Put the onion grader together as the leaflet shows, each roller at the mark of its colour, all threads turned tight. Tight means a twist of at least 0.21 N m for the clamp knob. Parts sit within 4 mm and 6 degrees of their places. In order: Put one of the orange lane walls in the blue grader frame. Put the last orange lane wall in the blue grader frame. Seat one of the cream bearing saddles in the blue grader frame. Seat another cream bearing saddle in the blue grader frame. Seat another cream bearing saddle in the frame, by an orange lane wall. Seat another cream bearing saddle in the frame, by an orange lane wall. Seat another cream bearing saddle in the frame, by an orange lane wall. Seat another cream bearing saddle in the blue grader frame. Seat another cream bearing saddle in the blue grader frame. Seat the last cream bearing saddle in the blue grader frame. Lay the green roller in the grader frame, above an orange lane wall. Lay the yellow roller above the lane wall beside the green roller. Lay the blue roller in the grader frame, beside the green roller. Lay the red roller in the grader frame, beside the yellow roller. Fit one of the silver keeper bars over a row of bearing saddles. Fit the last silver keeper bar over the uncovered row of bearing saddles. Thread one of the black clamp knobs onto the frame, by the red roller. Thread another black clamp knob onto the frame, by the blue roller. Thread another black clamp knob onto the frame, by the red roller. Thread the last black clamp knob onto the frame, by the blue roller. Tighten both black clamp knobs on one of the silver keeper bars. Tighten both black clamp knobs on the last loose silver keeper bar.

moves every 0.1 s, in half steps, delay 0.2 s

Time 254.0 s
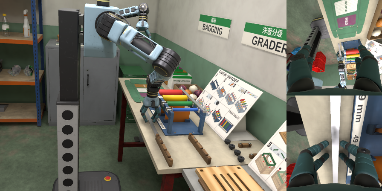C520 R528654566501600501598499519021t519482631i519519631m481519632r481480631e534559500 L507567681500592461600500500112t519566631i519434631m481434631r481566631e433539701

R497502499500500500500t500505500i500495500m500494500r500505500
Rt500501500i500499500m500496500r500506500
Rm500499499r500506499
Rt500507497i500490496m500489496r500508497
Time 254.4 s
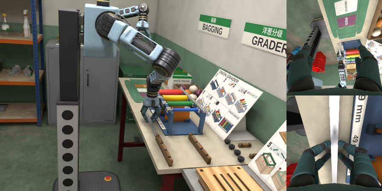C520 R528653566501600500598499519016t519485632i519517632m481516632r481485632e534559501 L507567681500592461600500500112t519566631i519434631m481434631r481566631e433539701

Rt500517493i500474488m500474488r500522489
Rt500525486i500463477m500462476r500534478
Rt500526485i500461474m500460473r500537475
Rm500461474
hold
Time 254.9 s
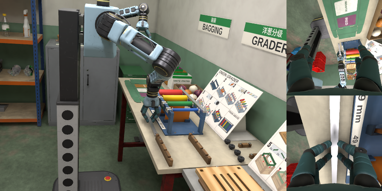C520 R528654566501600500598499519011t519487630i519515631m481514631r481487631e534559501 L507567681500592461600500500112t519566631i519434631m481434631r481566631e433539701

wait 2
R492478495
R490456495
R491436496
R496430498e510462486
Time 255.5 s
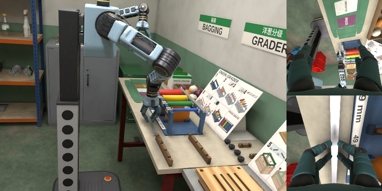C520 R527651566501600500598499519011t519488630i519515631m481514631r481487631e534558499 L507567681500592461600500500112t519566631i519434631m481434631r481566631e433540701

R496432498
R499434498
R502438499
R506436501
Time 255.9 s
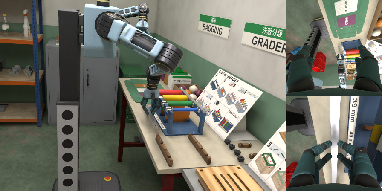C520 R527640566501600501598499519011t519488630i519515631m481514631r481487631e535552497 L507567681500592461600500500112t519566631i519434631m481434631r481566631e433540701

R514430503
R522422505500498500500
R535412511
R546410513498496501500e510450501
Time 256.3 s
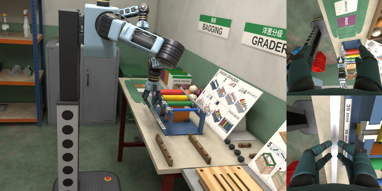C520 R529629566501600501598499519011t519488630i519515631m481514631r481487631e536547495 L507567681500592461600500500112t519566631i519434631m481434631r481566631e433540701

R558416517e511452510
R561432518499496503500
R550462515
R535488511
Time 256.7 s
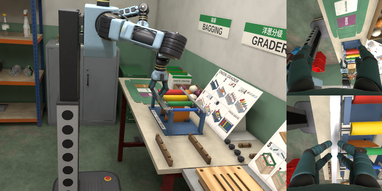C520 R538615569500600500598500521011t519488630i519515631m481514631r481487631e537539495 L507567681500592461600500500112t519566631i519434631m481434631r481566631e433539701

R519504504
hold
R502502499
Rt499524487
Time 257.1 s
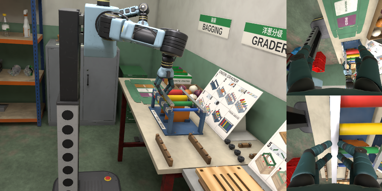C520 R543614571499600500597501522011t519488630i519515631m481514631r481487631e538539497 L507567681500592461600500500112t519566631i519434631m481434631r481566631e433539701

hold
hold
R499508498501496494500
R497514499502494492500
R497518499
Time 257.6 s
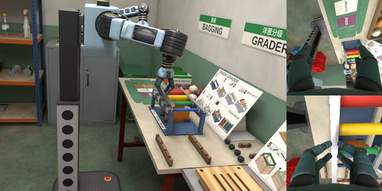C520 R543614571500600500597500523011t518487630i519515631m481514631r481487631e538539497 L507567681500592461600500500112t519566631i519434631m481434631r481566631e433539701

R498516497
R498512497
hold
hold
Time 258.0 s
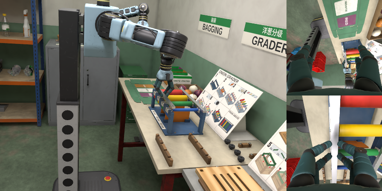C520 R543617571503600501597497525011t518488630i519515631m481514631r481487631e538541497 L507567681500592461600500500112t519566631i519434631m481434631r481566631e433539701

R499498498
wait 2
R499508498
R499518498
R499526498
